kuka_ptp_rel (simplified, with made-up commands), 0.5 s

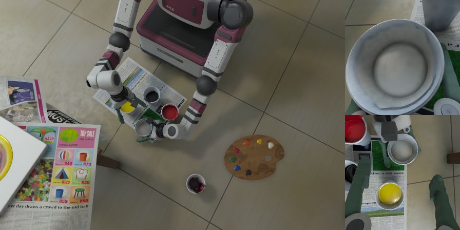R joints 50 2 71 -152 102 -46, 538 1 198, 16 39 -91, 93 -36 0, 100. L joints 42 9 20 -107 61 -104, 561 44 40, 23 -76 -60, -96 -29 0, 100. Torso joints 10. Camera 701 301 1245, -22 -13 -97, -49 87 -1

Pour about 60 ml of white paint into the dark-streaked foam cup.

L: PTP_REL {A1 0.05, A2 -0.04, A3 -0.15, A4 0.04, A5 -0.05, A6 -0.09}
L: GRIP(90.9)
